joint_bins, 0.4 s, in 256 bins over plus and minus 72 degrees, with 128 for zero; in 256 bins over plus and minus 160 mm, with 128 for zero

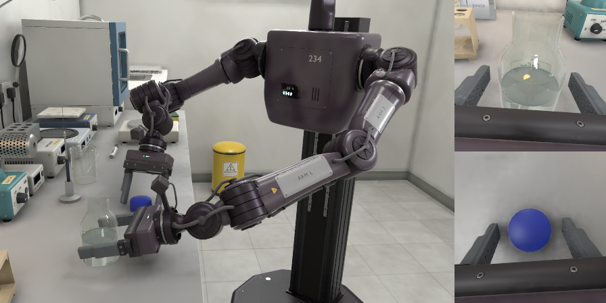R joints 42 50 -43 105 -67 -33 -88, 564 -185 19, 49 23 -84, 42 -91 0, 78. L joints 55 3 -44 35 -29 14 -153, 766 -74 47, 59 -78 -20, -80 -60 0, 99. Torso joints 636. Camera 1158 529 436, -76 -58 -30, -62 79 3

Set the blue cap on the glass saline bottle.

128 128 128 128 128 128 128 92 128 128 128 128 128 128 128 143 128
